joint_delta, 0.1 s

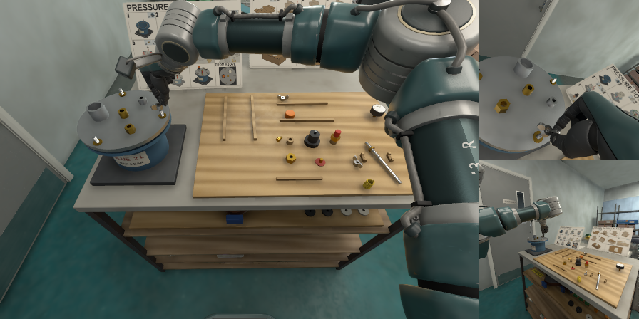R joints 106 10 -102 83 83 -45 35, 588 191 197, 8 7 -99, 68 72 11, 0, tips 15 41 124, 16 54 125, 6 45 63, -10 43 56, -22 42 51. Torso joints 654. Base. Head 0 52. Camera 130 -1 539, 62 0 -79, 0 -100 0

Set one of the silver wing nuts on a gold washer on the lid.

R493501496503490505505500t502513495i503487495m500499500r500499500l501499500 B500500500
